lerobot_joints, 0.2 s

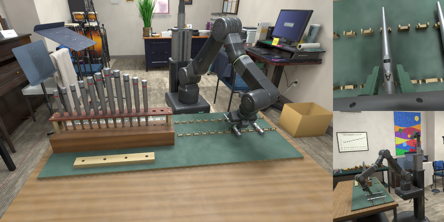R joints -11 51 67 9 90 16, 543 69 32, -50 7 -87, 12 99 0, 30. Torso joints 359. Base. Camera 1214 -416 541, -85 19 -48, 22 98 0
{"j1.pos": -11.4, "j2.pos": 50.8, "j3.pos": 67.2, "j4.pos": 9.3, "j5.pos": 90.5, "j6.pos": 16.2, "grip.pos": 27, "t1.pos": 359.1, "forward.pos": 0.0, "left.pos": 0.0, "turn_left.pos": 0.0}

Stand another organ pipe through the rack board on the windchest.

{"j1.pos": -11.4, "j2.pos": 50.9, "j3.pos": 67.1, "j4.pos": 9.3, "j5.pos": 90.6, "j6.pos": 16.2, "grip.pos": 8, "t1.pos": 359.1, "forward.pos": 0.0, "left.pos": -0.2, "turn_left.pos": 0.0}
